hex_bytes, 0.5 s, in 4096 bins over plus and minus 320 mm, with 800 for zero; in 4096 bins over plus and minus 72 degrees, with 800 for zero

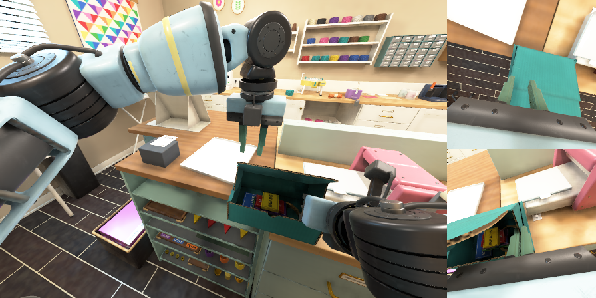R 213 277 223, 24 62 75, 94 4 -34, 2. L 68 178 313, 2 100 6, 95 0 -31, 30. Base. Head 18 30. Camera 1238, 0 50 87, 100 0 0

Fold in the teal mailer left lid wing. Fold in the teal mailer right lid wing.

800800800800800800FFF82F90492A7FA7917FBBA9800800800800800
